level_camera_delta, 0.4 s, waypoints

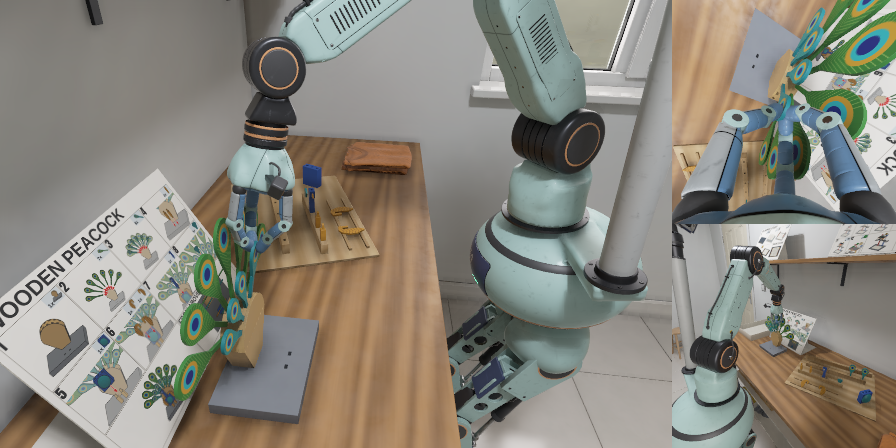R -117 355 520, -15 97 -20, -98 -11 17, 0, tips 0 -9 146, 5 5 145, -5 5 144. Base. Camera 595, 1 52 85, 100 -2 0

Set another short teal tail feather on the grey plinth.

R494507499502504518529t500527481i473482473m526482476
